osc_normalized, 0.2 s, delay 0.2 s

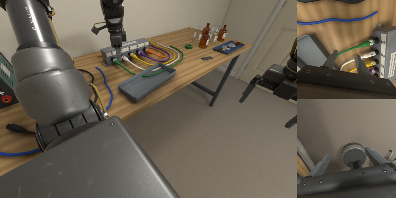R 518 39 952, 0 0 -100, 0 -100 0, 110. L 362 646 946, 5 13 -99, 48 86 14, 55. Camera 101 64 1227, 44 57 -70, 79 -62 0

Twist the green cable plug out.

[0.000, 0.000, 0.000, 0.000, 0.000, 0.000, -1.00, 0.040, 0.214, -0.106, 0.078, 0.022, -0.215, 0.00]
